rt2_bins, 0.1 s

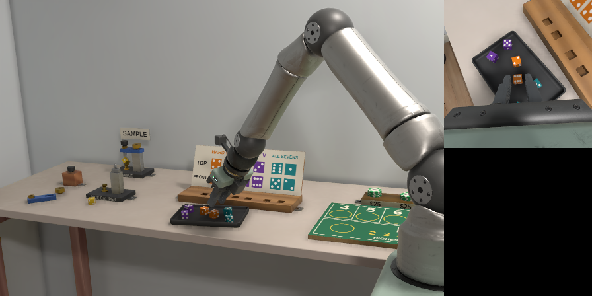R 628 -322 855, 55 -24 -80, -40 -92 0, 25. Base. Camera -42 1052 1374, 41 -88 -24, -91 -41 -5

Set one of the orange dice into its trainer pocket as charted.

0 128 128 123 129 128 128 197 128 128 128
